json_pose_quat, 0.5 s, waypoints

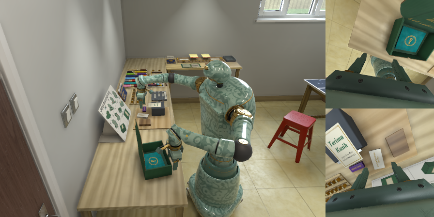R 510 -433 133, -1 0 -100, 47 88 -1, 65. L 500 291 182, 0 -17 -99, -1 -99 17, 72. Base. Camera 780 1081 990, -24 -83 -50, -96 28 0
{"right": {"position": [0.510, -0.433, 0.133], "rotation": [0.006, -0.241, -0.970, 0.002], "gripper": 0.065}, "left": {"position": [0.500, 0.291, 0.182], "rotation": [0.084, 0.996, -0.003, 0.000], "gripper": 0.072}, "base": [0.000, 0.000, 0.000]}

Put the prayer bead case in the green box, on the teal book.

{"right": {"position": [0.510, -0.449, 0.071], "rotation": [0.008, -0.228, -0.974, 0.002]}}
